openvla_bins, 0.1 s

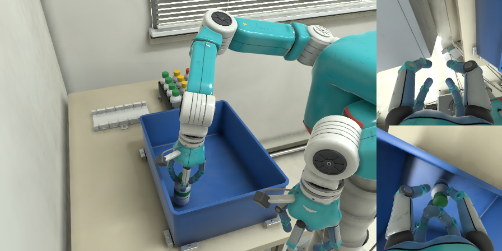R -11 133 778, -14 79 60, 4 -60 80, 1, tips 0 -31 123, 19 0 127, 0 -17 79, -18 0 126. L 207 200 550, 2 80 60, -72 -40 57, 43, tips 0 28 123, 28 0 123, 0 -28 123, -28 0 123. Base. Camera 693, -1 -80 -60

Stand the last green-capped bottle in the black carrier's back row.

128 128 128 128 128 128 3 128 128 128 128 128 128 128 128 128 128 128 128 128 128 128 128 128 128 86 128 128 128 128 128 128 128 128 128 128 128 128 128 128 128
